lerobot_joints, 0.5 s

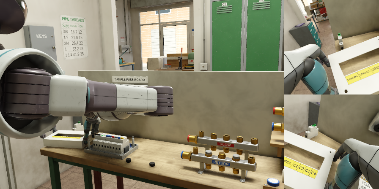R joints 97 23 -97 103 41 -58 85, 684 160 922, -6 25 -97, 97 24 0, 50, tips 19 9 153, 21 107 154, 9 54 93. L joints 102 83 -106 118 45 -40 77, 622 410 922, 6 -25 -96, -97 -25 0, 51, tips 19 -10 153, 21 -107 154, 9 -54 93. Torso joints 503. Base. Camera -388 -790 1421, 86 48 -19, 48 -88 -5
{"right_j1.pos": 97.0, "right_j2.pos": 23.3, "right_j3.pos": -96.8, "right_j4.pos": 103.1, "right_j5.pos": 41.4, "right_j6.pos": -58.3, "right_j7.pos": 85.4, "right_grip.pos": 42, "right_thumb_x.pos": 19.1, "right_thumb_y.pos": 9.5, "right_thumb_z.pos": 152.7, "right_index_x.pos": 20.7, "right_index_y.pos": 106.5, "right_index_z.pos": 154.3, "right_middle_x.pos": 8.6, "right_middle_y.pos": 54.1, "right_middle_z.pos": 92.8, "left_j1.pos": 102.3, "left_j2.pos": 82.8, "left_j3.pos": -105.8, "left_j4.pos": 118.3, "left_j5.pos": 45.0, "left_j6.pos": -40.1, "left_j7.pos": 77.0, "left_grip.pos": 42, "left_thumb_x.pos": 18.9, "left_thumb_y.pos": -9.7, "left_thumb_z.pos": 152.7, "left_index_x.pos": 20.6, "left_index_y.pos": -107.0, "left_index_z.pos": 154.5, "left_middle_x.pos": 8.6, "left_middle_y.pos": -54.2, "left_middle_z.pos": 92.8, "t1.pos": 503.2, "forward.pos": 0.0, "left.pos": 0.0, "turn_left.pos": 0.0}

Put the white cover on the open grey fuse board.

{"right_j1.pos": 102.3, "right_j2.pos": 30.1, "right_j3.pos": -94.8, "right_j4.pos": 112.9, "right_j5.pos": 46.0, "right_j6.pos": -63.2, "right_j7.pos": 87.5, "right_grip.pos": 43, "right_thumb_x.pos": 27.2, "right_thumb_y.pos": 8.4, "right_thumb_z.pos": 153.7, "right_index_x.pos": 23.9, "right_index_y.pos": 106.9, "right_index_z.pos": 154.9, "right_middle_x.pos": 8.7, "right_middle_y.pos": 54.1, "right_middle_z.pos": 93.0, "left_j1.pos": 107.5, "left_j2.pos": 82.6, "left_j3.pos": -102.3, "left_j4.pos": 125.2, "left_j5.pos": 51.8, "left_j6.pos": -48.4, "left_j7.pos": 74.2, "left_grip.pos": 43, "left_thumb_x.pos": 26.8, "left_thumb_y.pos": -9.4, "left_thumb_z.pos": 153.1, "left_index_x.pos": 22.9, "left_index_y.pos": -106.9, "left_index_z.pos": 155.1, "left_middle_x.pos": 8.6, "left_middle_y.pos": -54.3, "left_middle_z.pos": 92.9, "t1.pos": 503.5, "forward.pos": -0.1, "left.pos": 0.0, "turn_left.pos": 0.0}
